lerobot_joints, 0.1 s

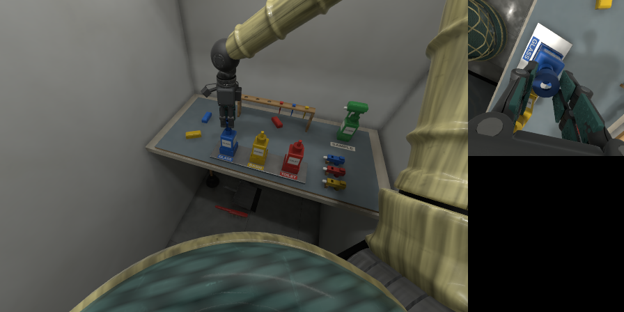R joints 140 24 34 112 -50 -54 -19, 679 -121 201, 0 -1 -100, 94 -33 0, 34. Torso joints 658. Camera 125 -18 643, 63 -15 -76, -22 -97 0
{"j1.pos": 139.9, "j2.pos": 24.0, "j3.pos": 34.3, "j4.pos": 111.5, "j5.pos": -50.4, "j6.pos": -54.2, "j7.pos": -19.3, "grip.pos": 30, "t1.pos": 658.2}

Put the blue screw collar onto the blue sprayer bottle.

{"j1.pos": 139.1, "j2.pos": 23.5, "j3.pos": 33.6, "j4.pos": 111.9, "j5.pos": -51.0, "j6.pos": -52.7, "j7.pos": -18.7, "grip.pos": 25, "t1.pos": 658.2}
